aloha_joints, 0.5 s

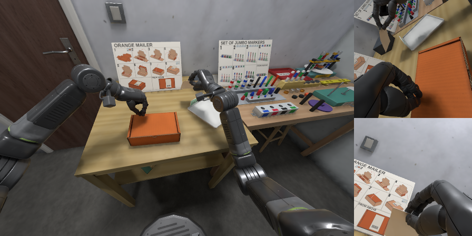R joints 42 20 -7 104 23 -42 18, 680 -214 975, 77 31 -56, 61 -7 79, 0, tips 15 43 123, 23 53 125, 6 53 125, -10 43 56, -22 41 51. L joints 81 29 -56 91 81 -74 -13, 558 44 909, 5 -5 -100, -39 92 -7, 0, tips 15 -42 124, 24 -51 125, 6 -51 125, -10 -41 60, -21 -40 55. Torso joints 184. Base. Head -12 36. Camera 160 -19 1267, 68 -17 -71, -21 -98 3
[1.421, 0.512, -0.972, 1.596, 1.415, -1.298, -0.222, 0.00, 0.015, -0.042, 0.124, 0.024, -0.051, 0.125, 0.006, -0.051, 0.125, -0.010, -0.041, 0.060, -0.021, -0.040, 0.055, 0.733, 0.347, -0.120, 1.821, 0.397, -0.726, 0.317, 0.00, 0.015, 0.043, 0.123, 0.023, 0.053, 0.125, 0.006, 0.053, 0.125, -0.010, 0.043, 0.056, -0.022, 0.041, 0.051, 0.184, 0.000, 0.000, 0.000, -0.213, 0.637]

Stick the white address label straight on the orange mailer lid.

[1.421, 0.513, -0.971, 1.600, 1.415, -1.298, -0.220, 0.01, 0.016, -0.045, 0.123, 0.024, -0.048, 0.125, 0.006, -0.050, 0.125, -0.011, -0.041, 0.060, -0.021, -0.040, 0.055, 0.641, 0.235, -0.139, 2.021, 0.227, -0.846, 0.374, 0.00, 0.017, 0.059, 0.117, 0.021, 0.042, 0.120, 0.005, 0.046, 0.121, -0.010, 0.043, 0.056, -0.021, 0.041, 0.051, 0.184, 0.000, 0.000, 0.000, -0.211, 0.637]
